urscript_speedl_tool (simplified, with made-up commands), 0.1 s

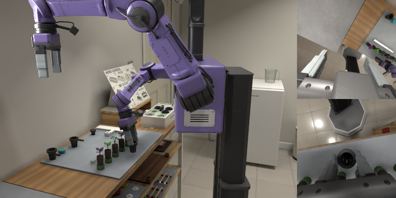R -83 522 1256, 24 97 -10, -38 0 -93, 44. L -326 129 912, 0 100 0, 7 0 100, 94. Base. Camera 613, 0 24 97, 100 1 0

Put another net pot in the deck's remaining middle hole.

right: speedl(in_tool([-0.004, -0.107, -0.211, 0.00, 0.00, 0.00]), a=5)
right: rq_move(146)
left: speedl(in_tool([0.000, 0.000, 0.000, 0.00, 0.00, 0.00]), a=5)
left: rq_move(0)
set_base([0.000, 0.000, 0.00])
